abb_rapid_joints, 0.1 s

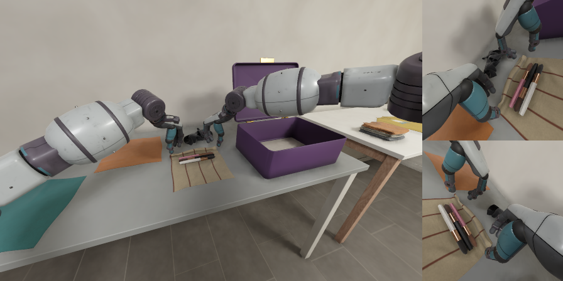R joints -29 136 59 88 98 -40 10, 913 -222 860, 3 -4 -100, 86 51 1, 40, tips 21 28 153, 30 88 155, 5 88 154. L joints 118 24 -70 84 60 -72 26, 911 -32 859, 3 5 -100, -86 52 0, 40, tips 21 -28 153, 30 -88 155, 6 -88 155. Torso joints 238. Base. Head -16 28. Camera 278 -25 1213, 85 -25 -47, -28 -96 0
T_ROB_R: MoveAbsJ [-28.6,135.8,59.1,87.7,97.9,-40.3,10.5], vmax, fine, tool0;
T_ROB_R: g_MoveTo 39.9;
T_ROB_R: Set_thumb [21.1,27.8,153.3];
T_ROB_R: Set_index [30.0,88.1,154.6];
T_ROB_R: Set_middle [5.5,88.0,154.3];
T_ROB_L: MoveAbsJ [118.2,24.2,-70.3,84.4,60.2,-72.0,25.7], vmax, fine, tool0;
T_ROB_L: g_MoveTo 39.8;
T_ROB_L: Set_thumb [20.9,-27.7,153.3];
T_ROB_L: Set_index [29.9,-87.9,154.5];
T_ROB_L: Set_middle [5.8,-88.1,154.6];
Set_torso [238.5];
Set_base [0.0,0.0,0.0];
Set_head [-16.1,27.8];

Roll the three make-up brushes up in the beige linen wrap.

T_ROB_R: MoveAbsJ [-30.6,134.6,62.0,87.0,101.9,-39.5,-1.9], vmax, fine, tool0;
T_ROB_R: g_MoveTo 40.1;
T_ROB_R: Set_thumb [21.3,27.5,153.3];
T_ROB_R: Set_index [29.9,87.7,154.6];
T_ROB_R: Set_middle [5.5,87.9,154.2];
T_ROB_L: MoveAbsJ [117.8,25.0,-69.7,84.5,62.8,-68.9,16.4], vmax, fine, tool0;
T_ROB_L: g_MoveTo 40.3;
T_ROB_L: Set_thumb [21.1,-27.2,153.4];
T_ROB_L: Set_index [29.8,-87.8,154.5];
Set_base [-0.2,0.1,0.0];
